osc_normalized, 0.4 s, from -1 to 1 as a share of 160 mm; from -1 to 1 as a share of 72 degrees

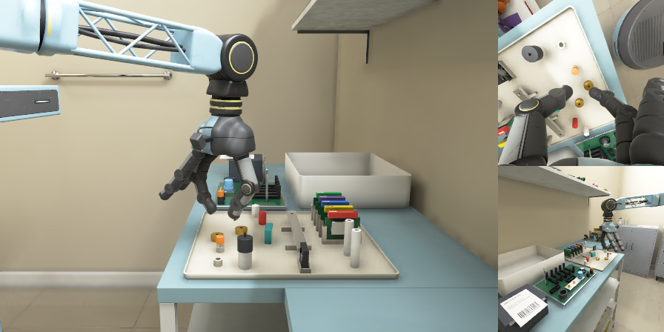R 689 -99 87, -5 2 -100, -92 39 5, 29, tips 0 -27 176, 30 118 163, 0 25 178, -30 125 157. Camera 830 -856 321, -12 97 -20, 99 12 0

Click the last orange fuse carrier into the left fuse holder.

[0.005, -0.162, -0.104, 0.004, 0.001, 0.001, 0.61, 0.000, 0.000, 0.000, 0.000, -0.014, 0.012, 0.000, 0.000, 0.000, 0.000, 0.000, 0.000]
